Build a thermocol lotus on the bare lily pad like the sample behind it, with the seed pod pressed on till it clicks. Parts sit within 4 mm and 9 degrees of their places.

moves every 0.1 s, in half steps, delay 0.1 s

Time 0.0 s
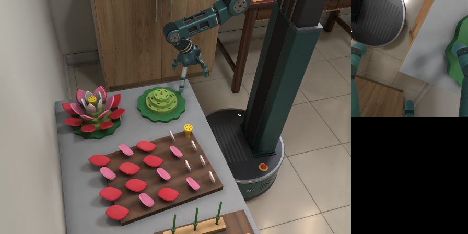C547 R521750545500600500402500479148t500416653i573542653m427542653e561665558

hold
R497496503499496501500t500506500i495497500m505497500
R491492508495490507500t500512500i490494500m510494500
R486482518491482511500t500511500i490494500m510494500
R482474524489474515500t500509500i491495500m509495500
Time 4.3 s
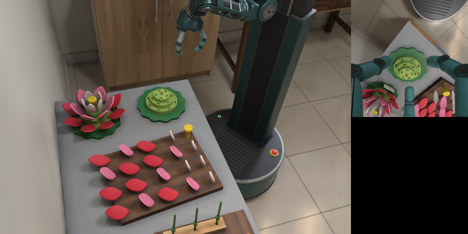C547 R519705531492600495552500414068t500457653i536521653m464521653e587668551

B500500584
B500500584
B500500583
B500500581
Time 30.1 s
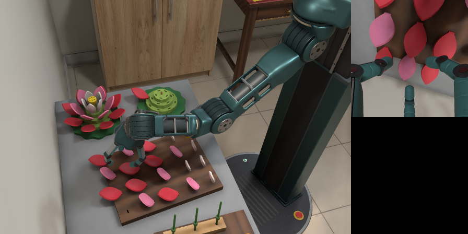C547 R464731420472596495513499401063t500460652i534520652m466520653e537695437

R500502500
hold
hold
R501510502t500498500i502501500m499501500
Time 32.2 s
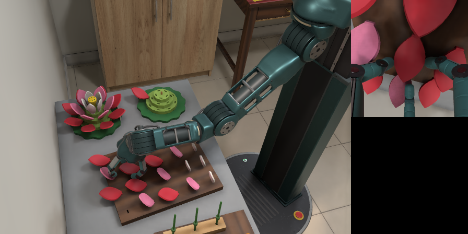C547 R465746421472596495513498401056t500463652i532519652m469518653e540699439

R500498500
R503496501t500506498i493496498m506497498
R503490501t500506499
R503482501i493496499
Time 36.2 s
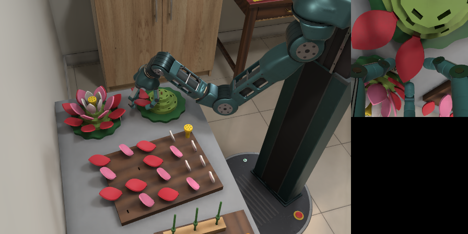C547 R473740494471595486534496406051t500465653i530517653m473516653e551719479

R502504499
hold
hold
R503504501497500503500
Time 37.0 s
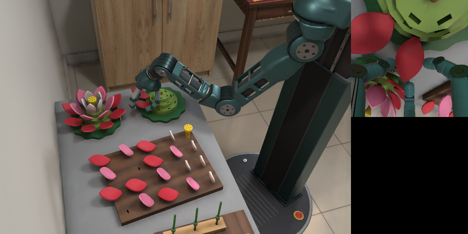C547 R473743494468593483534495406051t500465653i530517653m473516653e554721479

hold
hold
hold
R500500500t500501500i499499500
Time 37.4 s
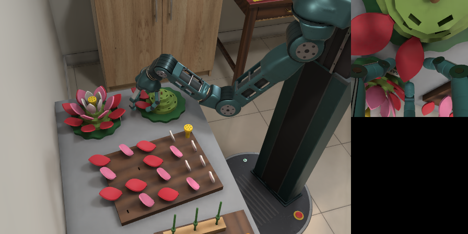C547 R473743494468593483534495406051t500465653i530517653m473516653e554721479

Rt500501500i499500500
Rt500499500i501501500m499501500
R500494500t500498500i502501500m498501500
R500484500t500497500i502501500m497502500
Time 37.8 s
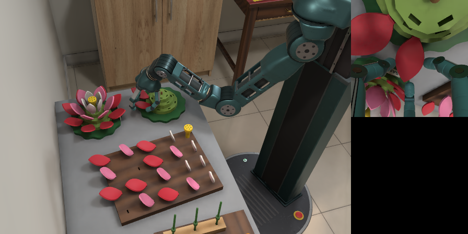C547 R473743494468593483534495406053t500464653i531518653m472516653e554721479

R499474496t500497500i503502500m497502500
R493466479499502503500t500496500i503502500m494504500
R487460456499504503500t500498500
R479462427498506505500
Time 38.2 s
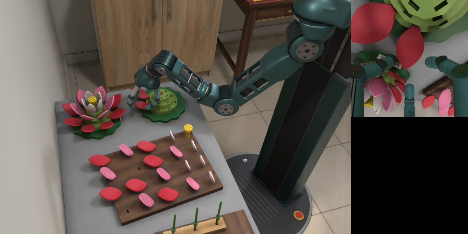C547 R472736489467593483533495406062t500460653i534520653m467519653e551718477

R472466404496508508500
R470472392496510508500
R466476387496510508500
R466480385494510508500
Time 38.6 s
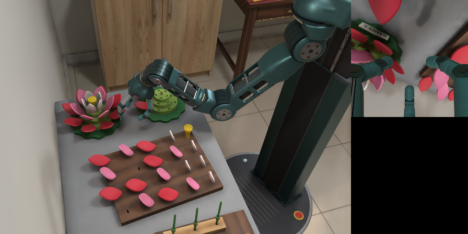C547 R465729467460590484526494404064t500460653i535520653m465520653e546714466

R466482385495510510500
R466486385495508510500
R466488385495508510500
R468492390494510508500
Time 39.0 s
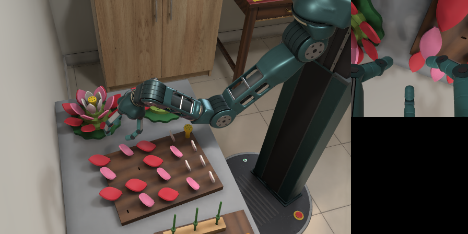C547 R457726441452586484520493402064t500460653i535520653m465520653e542708452

R470496398496508508500
R475502411496506508500
R480506424496506508500
R484510442498506505500
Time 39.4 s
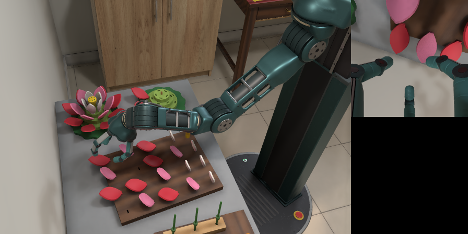C547 R451726421447583485514491401064t500460653i535520653m465520653e539699441

R488512455497504503500
R493514473
R496514489
R499510498
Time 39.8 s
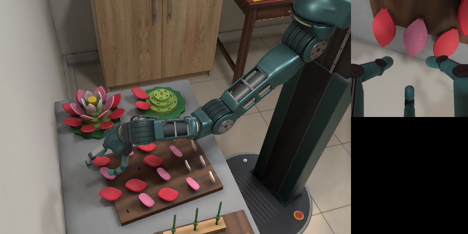C547 R449729414445582485512490401064t500460653i535520653m465520653e538696437

hold
hold
hold
R500508500
R500518500502500499500
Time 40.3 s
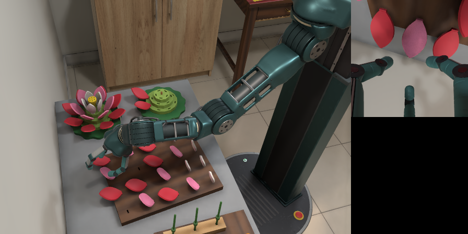C547 R449730414445582485513490401064t500460653i535520653m465520653e539696437

R500532500
R500542500
R502542499
R503534501
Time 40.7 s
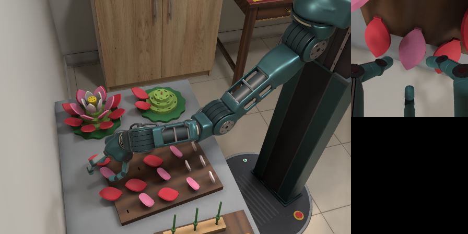C547 R449738414446583485513491401064t500460653i535520653m465520653e540698438

R503524501
R500516500
R500508500
hold
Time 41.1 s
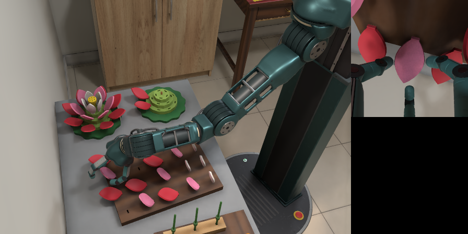C547 R449742414446583485513491401064t500460653i535520653m465520653e540699438

hold
Rt500506500i494497500m505497500
hold
Ri495497499
Rt500503499i496498498m502499499
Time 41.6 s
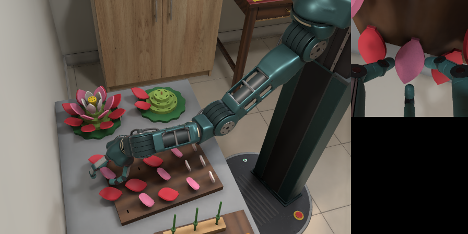C547 R449742414446583485513491401055t500464653i532518653m470518653e540699438

Rt500506498i492495497m505497498
hold
R503500501499500503500t500507498i491495498m506497499
R505500502498500505500
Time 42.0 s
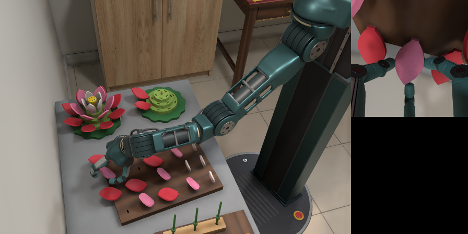C547 R450742414445582485513491401050t500465652i530518652m474515651e541700438

R505498502498500507500
R503494501i493496498
R500488500t500505499i495497499m499501500
R499480498t500503499i497498499m497502500
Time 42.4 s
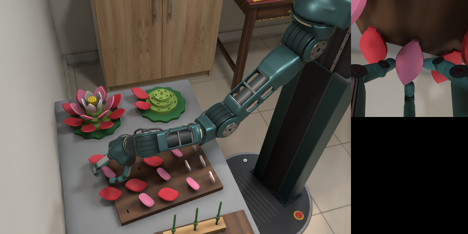C547 R450741415442580484513490401046t500466652i529517652m477514651e542702439

R500472500m496502501
R500466500t500502500i498499500
R501458502
R501452504t500504499i495497498m501499499
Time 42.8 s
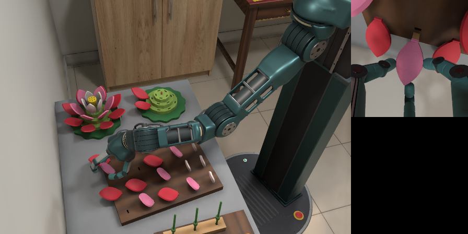C547 R450733415442580484513490401049t500466652i530517653m473516652e541701439

R505446521500502500500t500503499i496497499m501500500
R513444548500504500500t500503499
R522450575500506500500
R528458596499506498500t500502500i497498500m499500501
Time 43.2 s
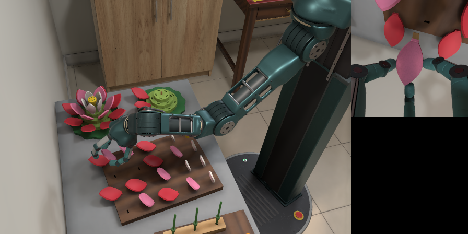C547 R453722424442580486510490401048t500467652i529517653m474515652e541703442

R532470608500506500500
R533480611500506500500i498498499m499501500
R534488613500506500500
R532492614500506500500
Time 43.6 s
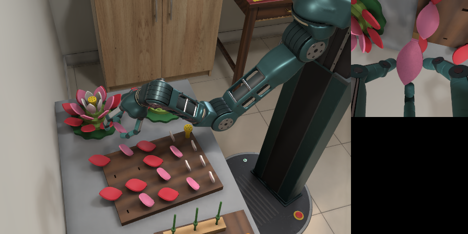C547 R460716449441580488506489401049t500467653i529517653m473516652e544710454

R532498614502508499500
R534504613502508499500
R533508611500508500500i498499500
R533512611500508500500
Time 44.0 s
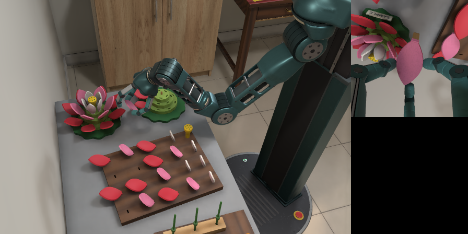C547 R468717474441580491501489401049t500467653i529517653m472516652e548716467

R532516608502506499500
R528520598502506499500
R525524584500506500500m499500500
R521528571500504500500t500501499
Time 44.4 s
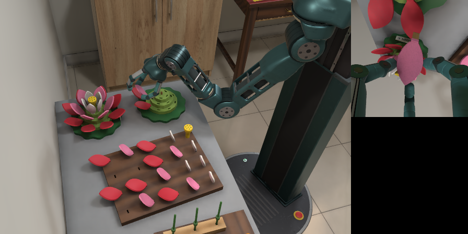C547 R474721496441580494496490401050t500467653i530517653m472516652e553720477

R515530556500504500500
R511532538
R507528521
R503522509t500503500i495497499m502499500
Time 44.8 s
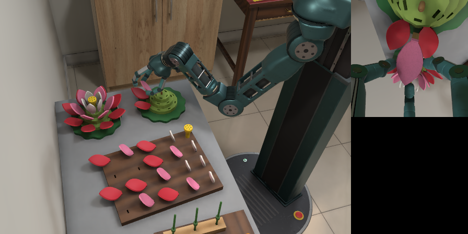C547 R477728505441580494495489401050t500467652i530517653m472516652e559723481

R501514502t500504499i494497498m503498499
Rt500505499
Rt500504499i496497498
Rt500503499i497498499m499500500
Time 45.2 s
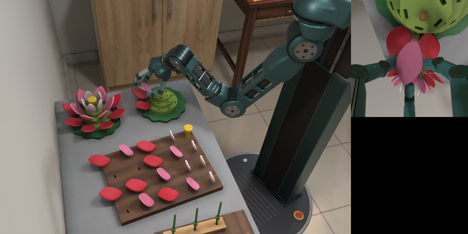C547 R477730505440580495495489401047t500467652i529517652m475515651e560724481

Rt500502500
R500502500i498499500m498501501
R500508500497500499500t500501500
R503512501
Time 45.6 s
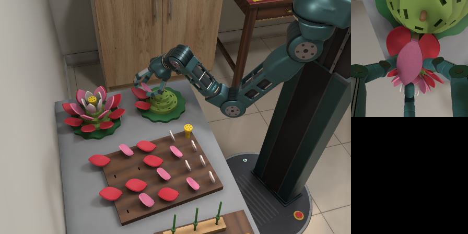C547 R477730505441580494495489401049t500467653i529517653m473516652e560724481

R501512502
R500510500i498499499m499501500
R500508500
R500506500
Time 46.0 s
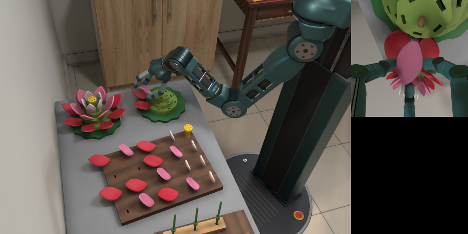C547 R477733505441580494495488401049t500467653i529517653m472516652e561724481

R500506500
R502506499
hold
hold
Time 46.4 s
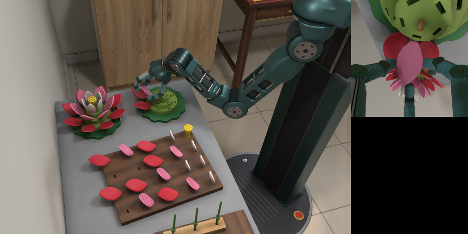C547 R477734505441580494495488401050t500467653i529517652m472516652e562725481

hold
R501504502
R501508502499500503500
R500510500
R500508500
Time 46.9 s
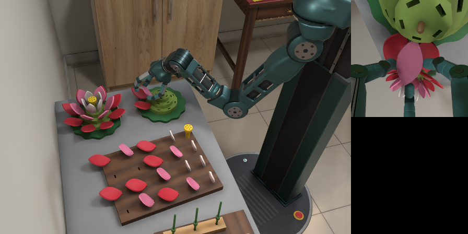C547 R477735506440580493495488401050t500467653i529517652m472516652e563725481

hold
R500502500
hold
hold
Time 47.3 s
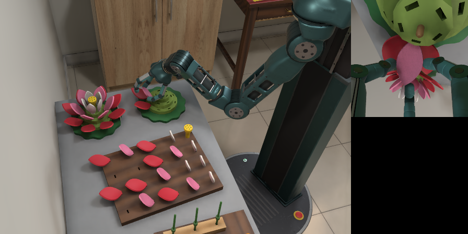C547 R477736506440580493495488401050t500467653i529517652m472516652e564726481

Ri499499500
R500502500t500501500
R500500500t500499500i501500500
R500494500t500498500i501501500m499501500
R500484500t500497500i502501500m498501500
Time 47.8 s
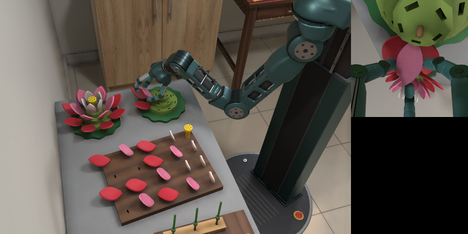C547 R477736506440580493495488401052t500465653i530518653m472516652e563726481

R499474496t500497500i502501500m497502500
R493462486t500494500i505503500m494503500
R485454469500496500500
R470452445500494500500
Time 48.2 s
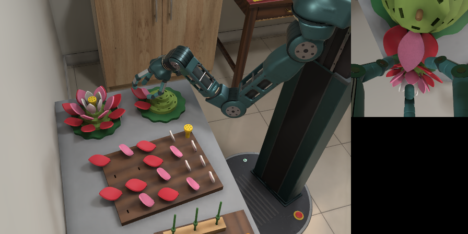C547 R475728502440580493496488401062t500460653i534520653m467519652e558723480

R459458421497492499500
R452466407496490499500m499501501
R450474399496488501500
R449480397498488501500
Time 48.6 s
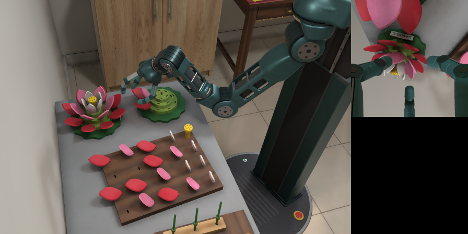C547 R465720483441579487503486401066t500459653i536521653m465520653e548717473

R447484398498490501500
R447490398496490501500
R448494395496488499500
R448498395496488499500
